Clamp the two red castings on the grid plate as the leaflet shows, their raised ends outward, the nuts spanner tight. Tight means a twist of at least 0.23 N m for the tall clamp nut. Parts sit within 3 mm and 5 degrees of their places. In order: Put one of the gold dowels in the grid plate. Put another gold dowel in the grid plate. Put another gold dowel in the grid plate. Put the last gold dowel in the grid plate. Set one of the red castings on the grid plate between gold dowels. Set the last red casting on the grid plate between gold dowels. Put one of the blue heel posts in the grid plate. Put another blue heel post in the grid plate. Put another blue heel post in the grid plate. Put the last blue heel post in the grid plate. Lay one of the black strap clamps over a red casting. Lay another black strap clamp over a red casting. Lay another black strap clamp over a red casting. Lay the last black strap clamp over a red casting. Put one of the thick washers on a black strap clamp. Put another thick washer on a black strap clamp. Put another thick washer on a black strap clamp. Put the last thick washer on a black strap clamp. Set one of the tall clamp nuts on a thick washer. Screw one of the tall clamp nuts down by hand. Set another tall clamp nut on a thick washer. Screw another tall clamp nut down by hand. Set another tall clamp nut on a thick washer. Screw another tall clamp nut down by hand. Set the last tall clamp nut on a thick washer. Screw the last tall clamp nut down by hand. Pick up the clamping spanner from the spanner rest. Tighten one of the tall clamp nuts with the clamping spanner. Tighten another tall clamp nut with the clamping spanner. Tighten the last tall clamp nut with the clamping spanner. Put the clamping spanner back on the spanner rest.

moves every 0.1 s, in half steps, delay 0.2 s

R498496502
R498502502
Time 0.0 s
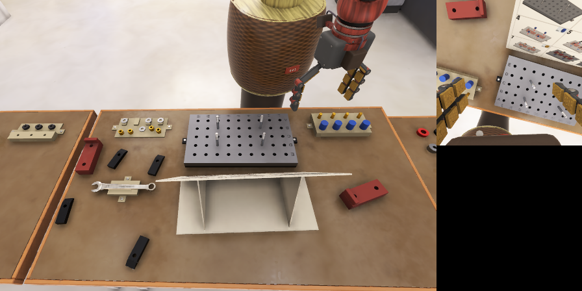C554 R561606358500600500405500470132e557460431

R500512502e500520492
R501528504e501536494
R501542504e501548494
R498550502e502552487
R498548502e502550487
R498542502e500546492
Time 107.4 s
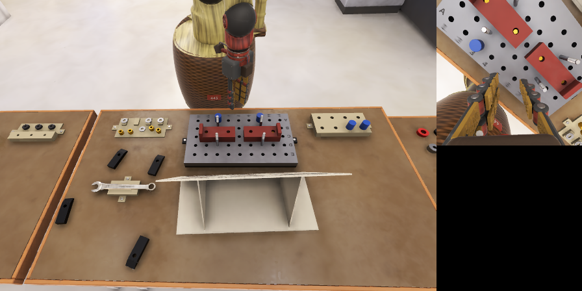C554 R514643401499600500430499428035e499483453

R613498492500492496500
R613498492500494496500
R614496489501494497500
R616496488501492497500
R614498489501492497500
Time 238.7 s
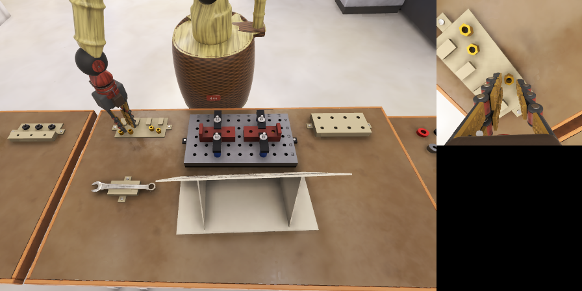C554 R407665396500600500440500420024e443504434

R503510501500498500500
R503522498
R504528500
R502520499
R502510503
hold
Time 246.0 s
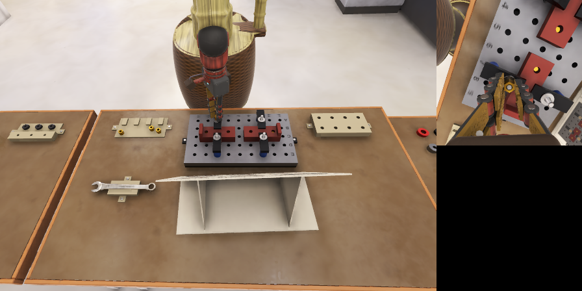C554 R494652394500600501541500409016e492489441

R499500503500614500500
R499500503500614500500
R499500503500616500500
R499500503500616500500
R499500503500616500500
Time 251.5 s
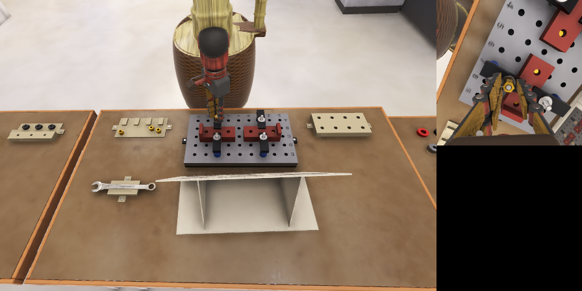C554 R494652393500600501558501419025e492489440

hold
R498496501500500500488
R499498503
hold
hold
hold
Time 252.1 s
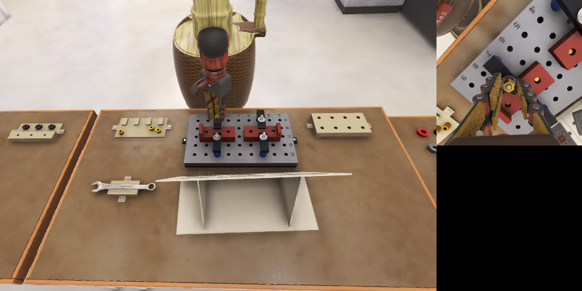C554 R494652394500600501574500433025e492489440

R498496501
hold
R498496501498500501495
hold
hold
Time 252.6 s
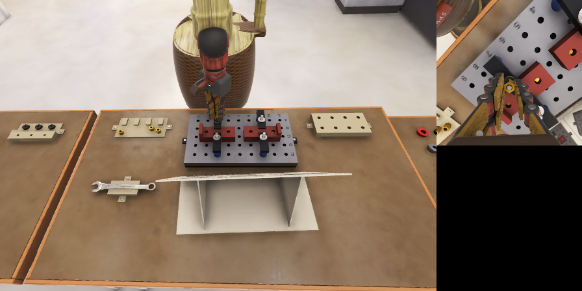C554 R494652394500600501574501432016e492489440

R498496501499546498500
R498496501499590498500
R498496501500612500500
R498496501500612500500
R498496501500614500500
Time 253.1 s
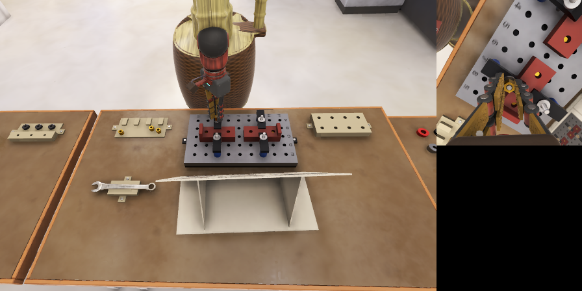C554 R494652394500600501550500413016e492489440

R498496501500614500500
R498496501500614500500
R498496501500612500500
R498496501500612500500
R498496501500614500500
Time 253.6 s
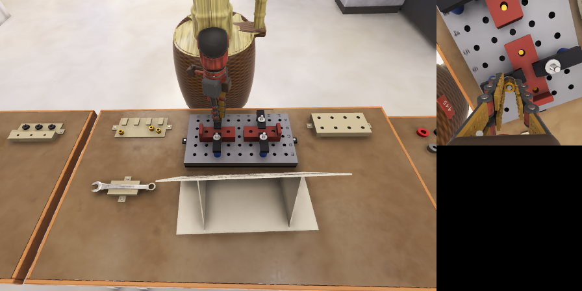C554 R494652394500600501454501411016e492489440

R499496503500614500500
R499496503500614500500
R499496503500614500500
R499496503500614500500
R499496503500612500500
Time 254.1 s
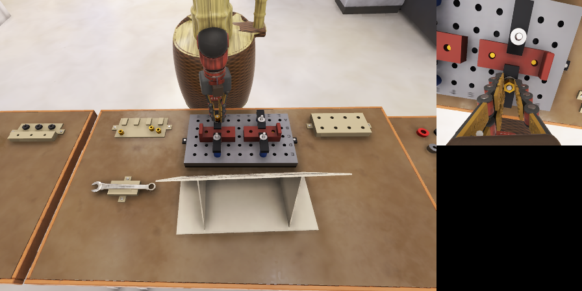C554 R494652394500600501400500491016e492489440

R499496503500612500500
R499496503500614500500
R501496502500614500500
R501496502500614500500
R501496502500614500500
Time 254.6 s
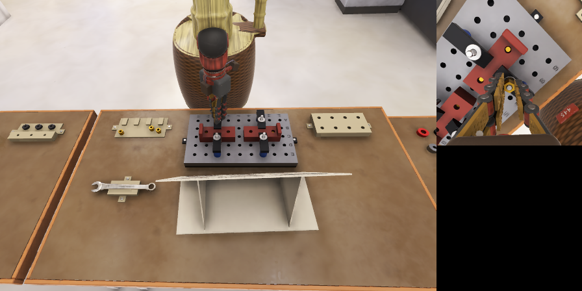C554 R494652394500600501439500579016e492489440

R501496502500614500500
R501496502500614500500
R501496502500612500500
R501496502500612500500
R500496500500614500500
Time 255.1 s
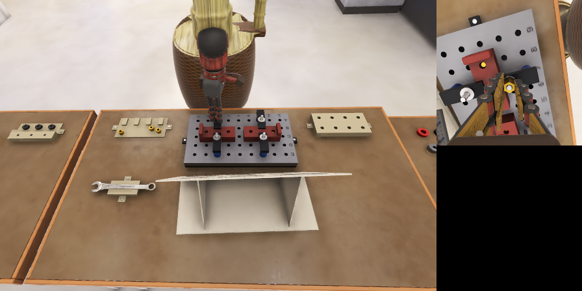C554 R494652394500600501525499597016e492489440

R500496500500606500510
R500496500500568500508
R500496500500528500500
hold
hold
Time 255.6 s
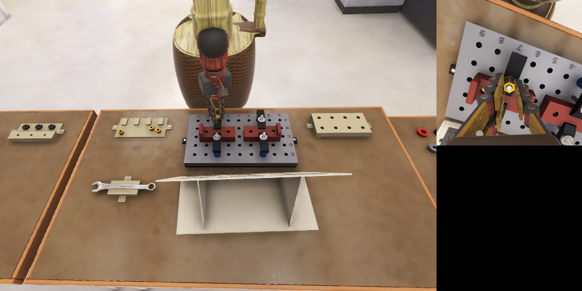C554 R494652394500600501595500532016e492489440

hold
R498498504500492500500
R498498504500454500500
R498498504500414500500
R499496503500392500500
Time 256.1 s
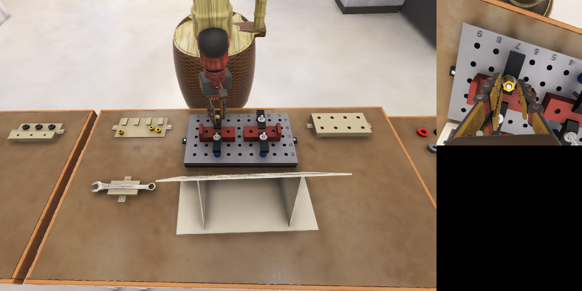C554 R494652393500600501595500531024e492489440

R499496503500388500500
R498496501499386498500
R497498502499386498500
R497498502500386500500
R498498504500386500500
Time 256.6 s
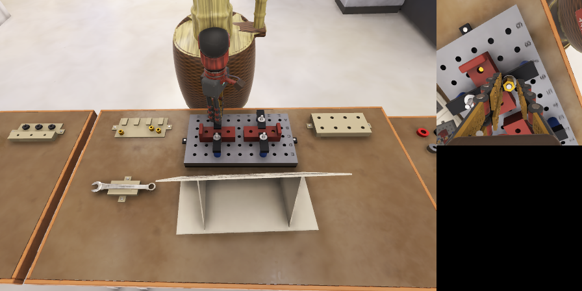C554 R495652394500600501545500589024e492488440

R499496503500386500500
R499496503500388500500
R498498501500388500500
R497498502500386500500
R497498502500386500500
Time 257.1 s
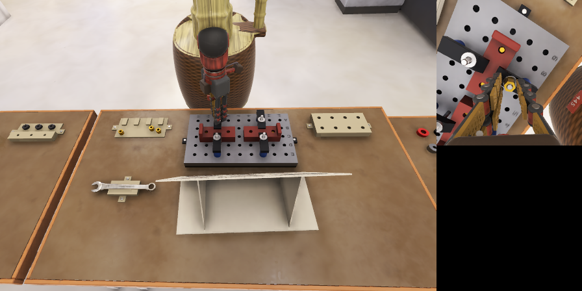C554 R495652394500600500440500580024e492488440

R498496501500386500500
R499498503500386500500
R499498503500386500500
R499498503500388500500
R498496501500388500500
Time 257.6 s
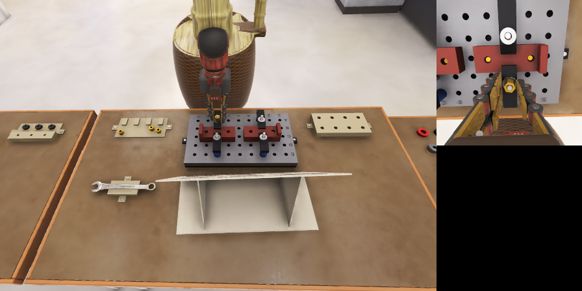C554 R494652393500600500400500492024e492489440

R497496502500386500500
R497496502500386500500e498504501
R498498501500386500500
R498498501500388500500
R498496501499388498500
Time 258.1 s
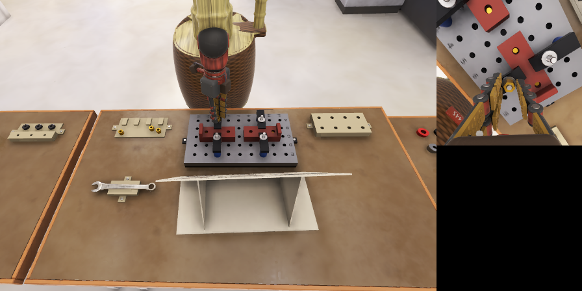C554 R494652394500600501453501411024e492489440

R499496503499386498500
R499498503500386500500
R498498504500394500500
R497498502500432500500
hold
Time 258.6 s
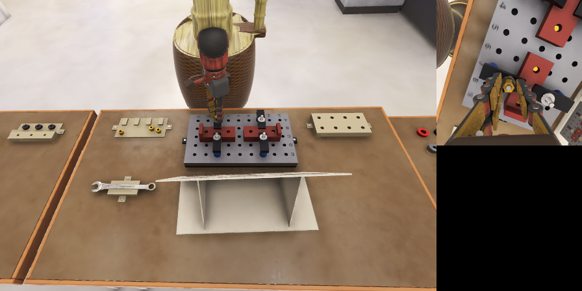C554 R495652394500600501550500413024e492489441

hold
R499496503500500500488
hold
hold
hold
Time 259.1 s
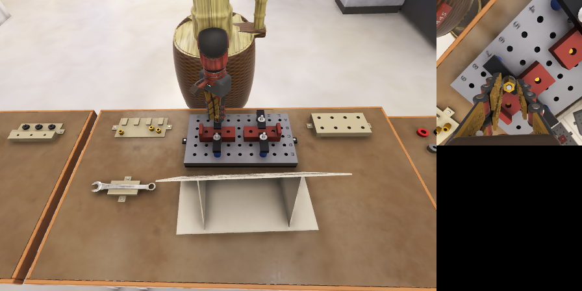C554 R494652394500600501573501432024e492489440

R498498501
hold
hold
hold
hold
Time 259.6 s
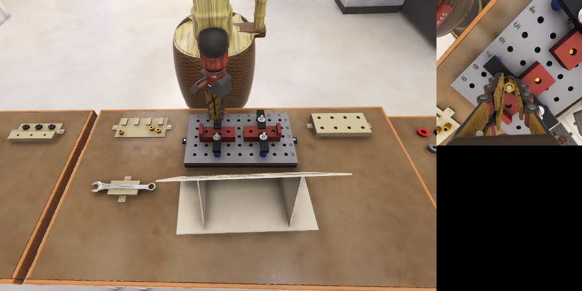C554 R494652394500600501574501432017e492489440

hold
R498498501497544499500
R498498501497590499500
R498498501500612500500
R498498501500612500500
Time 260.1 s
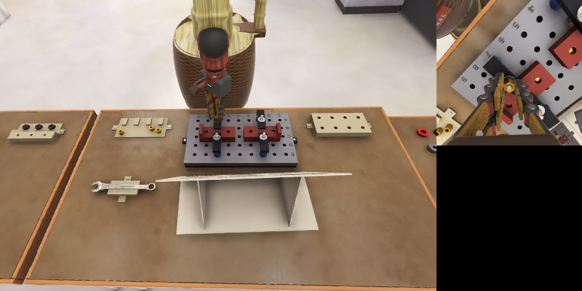C554 R494652394500600501572501431016e492489440

R498498501500614500500
R498498501500614500500
R498498501500614500500
R498498501500612500500
R498498501500612500500
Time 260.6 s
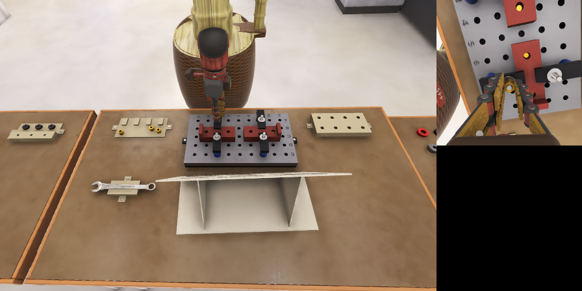C554 R494652394500600501472501404016e492489440

R498498501500614500500
R499498503500614500500
R499498503500614500500
R499498503500614500500
R499498503500614500500
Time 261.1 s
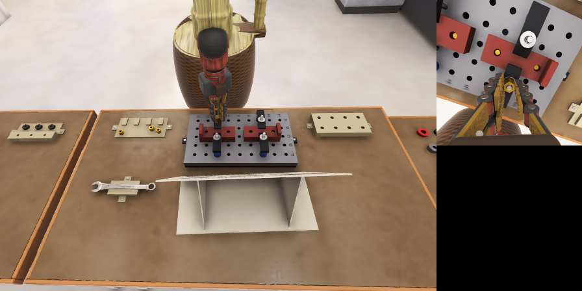C554 R494652394500600501404500472016e492489440

R499498503500612500500
R499498503500612500500
R499498503500614500500
R501498502500614500500
R501498502500614500500
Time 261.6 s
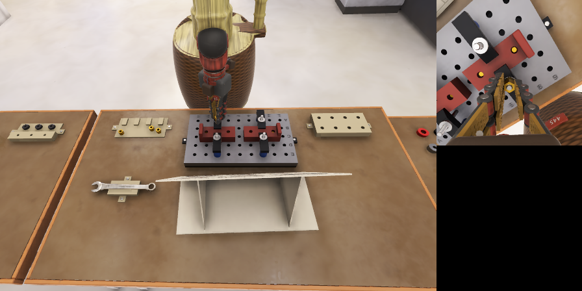C554 R494652394500600501418500558016e492489440

R501498502500612500500
R501498502500612500500
R501498502500614500500
R501498502500614500500
R501498502500614500500
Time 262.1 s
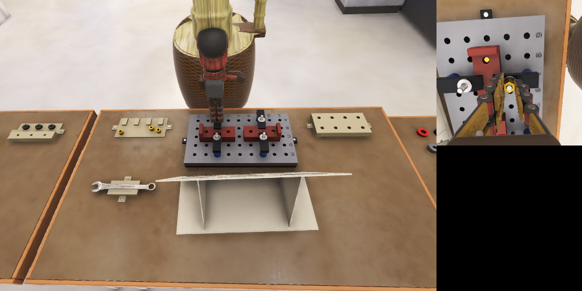C554 R494653394500600501515499599016e492489440

R500498500500614500500
R500498500500606500510
R500498500500568500508
R500498500500528500500
hold
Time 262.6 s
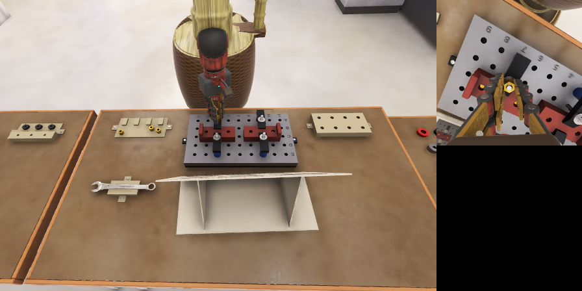C554 R494653394500600500591500541016e492489440

hold
hold
R498496504500492500500
R498496504500456500500
R498496504500418500500
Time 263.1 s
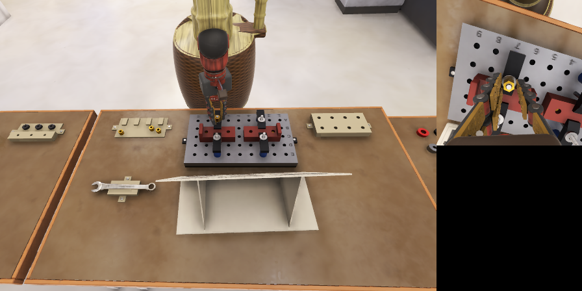C554 R494653393500600501596500529024e492489440

R498498501500398500500
R498498501500394500500
R498498501500392500500
R499496503500392500500
R498496504499392498500
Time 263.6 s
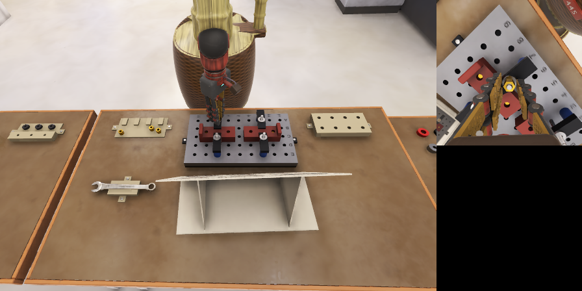C554 R494653393500600501557500582024e492489440

R498496504499394498500
R497498502500394500500
R498498501500392500500
R498498501500392500500
R499496503500394500500
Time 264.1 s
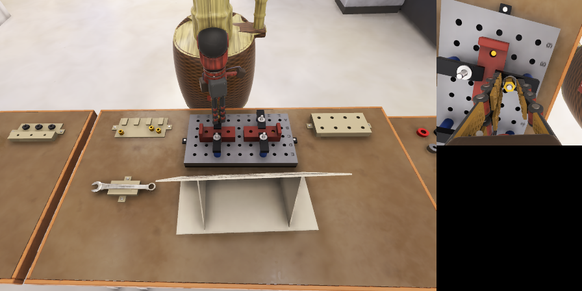C554 R494653394500600500466500594024e492489440

R498496504500394500500
R498498504500392500500
R498498501500392500500
R498498501500392500500
R498496501500394500500
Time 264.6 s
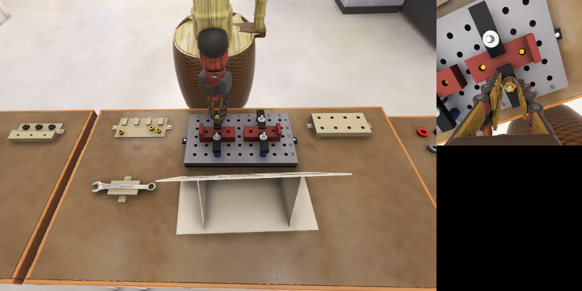C554 R494653394500600500404500527024e492489440

R498496501500394500500
R498496501500392500500
R498498501500392500500
R498498501500394500500
R499498503499400498500
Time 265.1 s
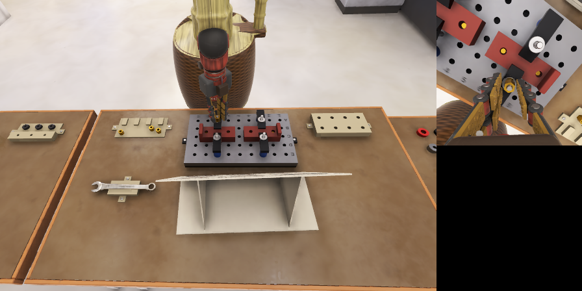C554 R494653394500600501422501437024e492489440

R498496504499434498500
hold
R497498502498496501500
R498498501498500501488
hold
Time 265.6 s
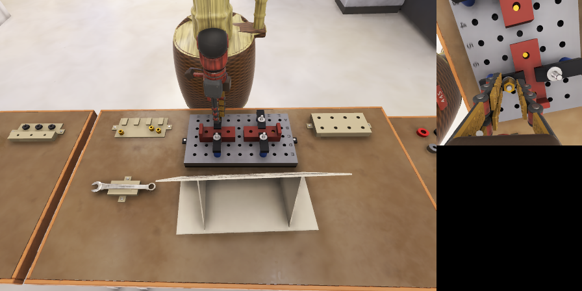C554 R494653394501600501478501402024e492489440

hold
hold
hold
hold
hold
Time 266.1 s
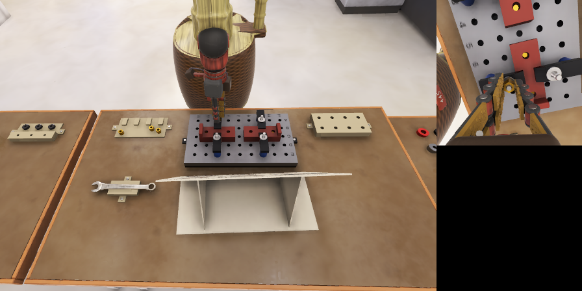C554 R494653394500600500479500402017e492489440

hold
hold
hold
R498498501500544500500
R498498501500588500500
R498498501500608500500
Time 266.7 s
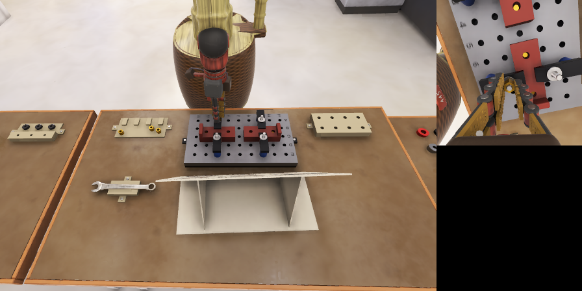C554 R494653394500600500476500403016e492489440

R498498501500608500500
R498498501500610500500
R499498503500610500500
R499498503500610500500
R499498503499610498500
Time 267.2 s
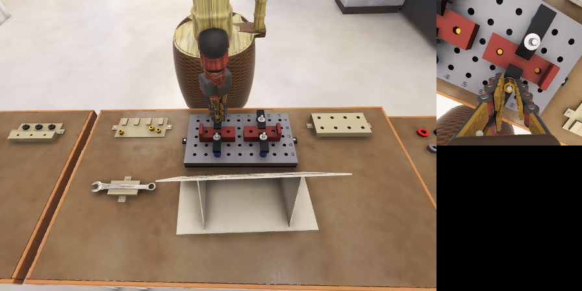C554 R494653393500600500407500463016e492489440

R499498503499610498500
R499498503500610500500
R499498503500610500500
R499498503500610500500
R501498502500610500500
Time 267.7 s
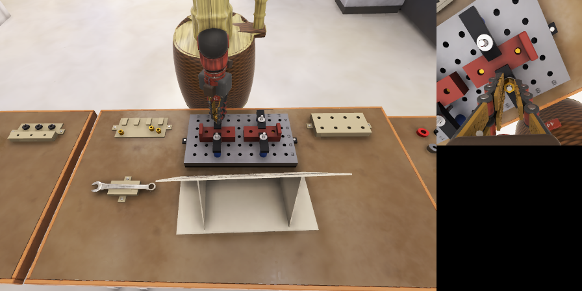C554 R494653393500600501417500556016e492489440

R501498502500610500500
R501498502500610500500
R501498502500604500500
R501498502500566500500
R501496502500526500500
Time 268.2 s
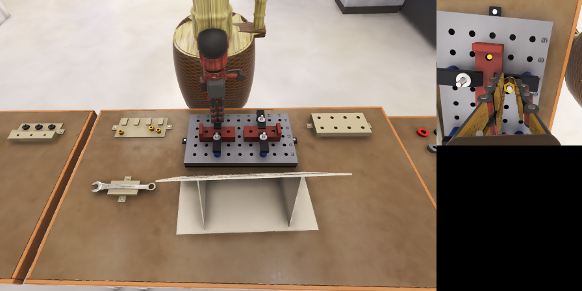C554 R494653394500600501500499600016e492489440

hold
hold
R499498503500500500500
hold
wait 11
R499498503500500500510
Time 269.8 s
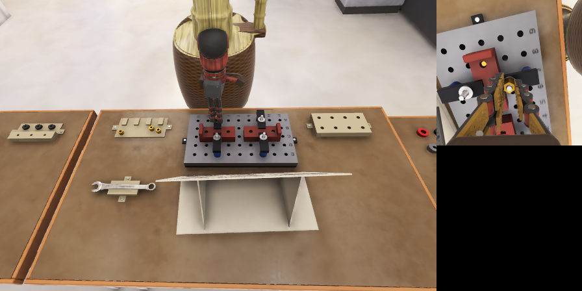C554 R494653394500600501520499598016e492489440

R499498503500500500509
hold
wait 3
R498496501
hold
R496486500
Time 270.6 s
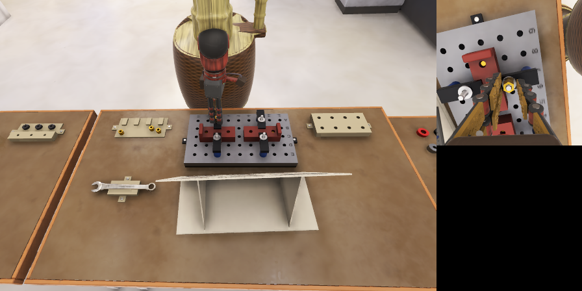C554 R494653394500600501520499598025e492489440

R494466501499498498500
R475450501499484498500
R436452505500456500500
R399466506500432500500
R379482504500418500500
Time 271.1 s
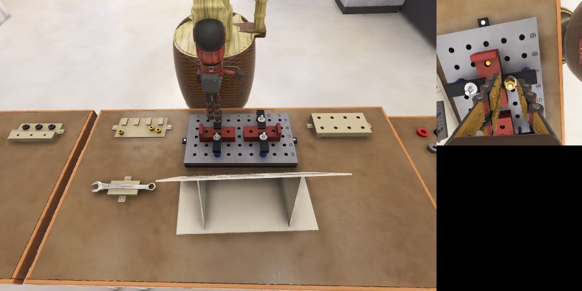C554 R491646394501600500512500599025e491486445

R375492504501414502500
R373498505500414504500
R373498505500414504500
R374498507501414502500
R374498507501414502500
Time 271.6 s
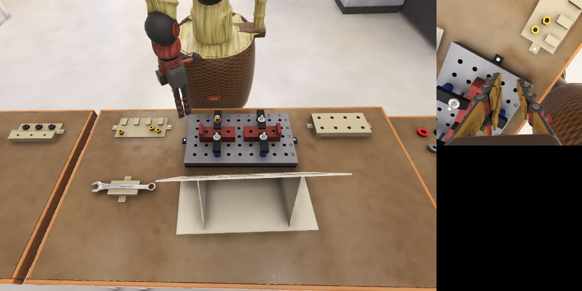C554 R464643394501600500450501587025e480485448

R373498505500416504500
R373498505500416504500
R374498507500414504500
R376504506500414504500
R377512505500414504500
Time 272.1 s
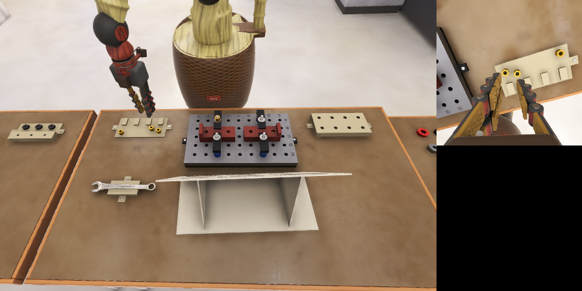C554 R428643395502600500402502522025e465488445

R388532503501416502500
R411558503501420502500
R442576504499430503500
R469576502500440504500
R488562503500456504500
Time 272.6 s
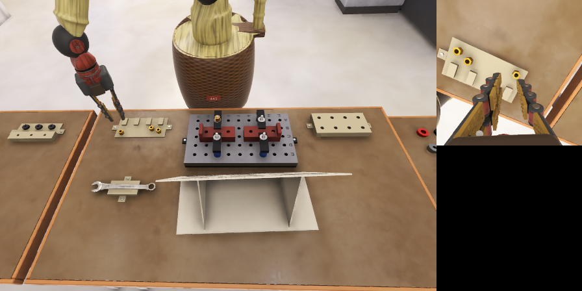C554 R401652395502600500413502451025e447496440

R498546501499476503500
R501530502
R501514502498498501500
hold
hold
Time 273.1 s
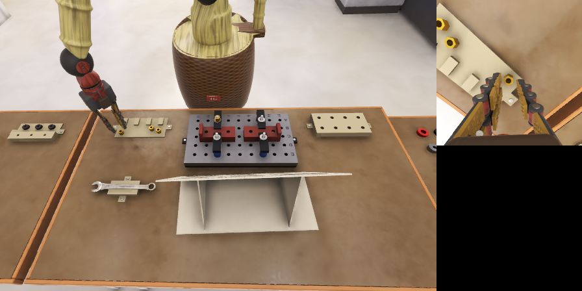C554 R398665395501600501428501430025e439506434

hold
hold
hold
R505496501
hold
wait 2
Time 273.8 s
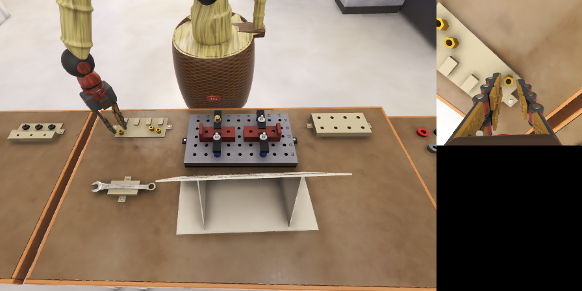C554 R398665395501600500429501430025e438507434

R504510502
R504524502
R504528502
R500520500
R501510502
hold
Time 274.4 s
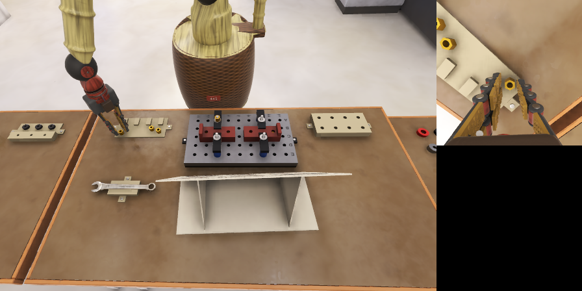C554 R398669395501600500429501430025e437509432

hold
hold
R501496502501500502486
hold
hold
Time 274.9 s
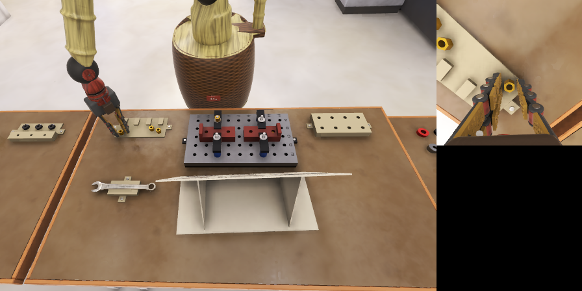C554 R398671395501600500429501430025e436510432

hold
hold
hold
hold
R504496502498500501493
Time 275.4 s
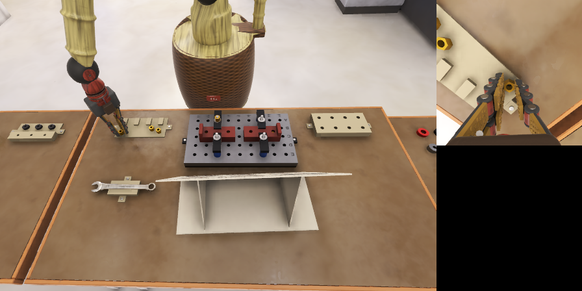C554 R398671395500600501429501430016e436510432

R504496502498500501504
hold
hold
hold
hold
